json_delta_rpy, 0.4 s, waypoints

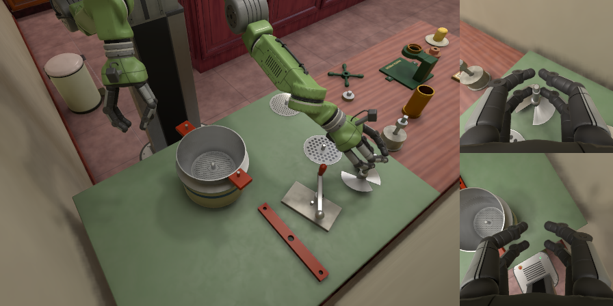R 411 -209 219, 44 -21 -88, -41 -91 1, 26, tips 18 -21 146, 18 21 146, -18 21 147, -18 -21 146. L 742 293 103, 66 51 -56, 61 -79 0, 4, tips 18 10 146, 18 -10 145, -18 -13 147, -18 13 147. Base. Camera 930 -243 707, -53 29 -80, 51 86 -3

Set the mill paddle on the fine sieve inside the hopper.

{"right": {"position": {"x": 0.1, "y": 0.0, "z": 0.0}, "thumb": {"thumb_x": 0.0, "thumb_y": 0.2, "thumb_z": -0.1}, "index": {"index_x": 0.0, "index_y": -0.2, "index_z": -0.1}, "middle": {"middle_x": 0.0, "middle_y": -0.2, "middle_z": 0.0}, "ring": {"ring_x": 0.0, "ring_y": -0.2, "ring_z": 0.1}}, "left": {"position": {"x": -0.7, "y": -0.3, "z": 10.4}, "grip": 0.00, "thumb": {"thumb_x": 0.0, "thumb_y": -3.5, "thumb_z": -2.6}, "index": {"index_x": 0.0, "index_y": 5.6, "index_z": -3.1}, "middle": {"middle_x": 0.0, "middle_y": 8.4, "middle_z": -4.5}, "ring": {"ring_x": 0.0, "ring_y": -8.7, "ring_z": -4.5}}}
